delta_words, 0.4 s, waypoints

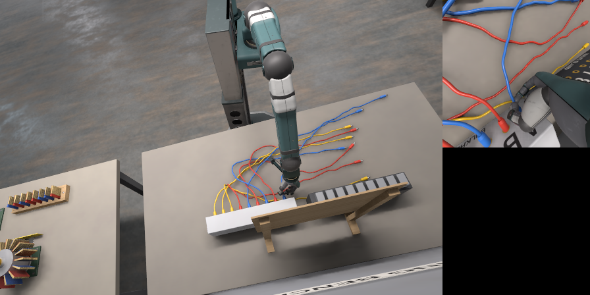R 68 1142 291, -50 70 -51, 73 66 19, 0, tips 18 37 107, 19 52 108, 6 45 62. Base. Camera 2004, -17 89 43, 98 18 0

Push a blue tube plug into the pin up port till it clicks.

R left 1 away 4 tipaway 1 cw 1t502514491i503489492m500499503 B500500500
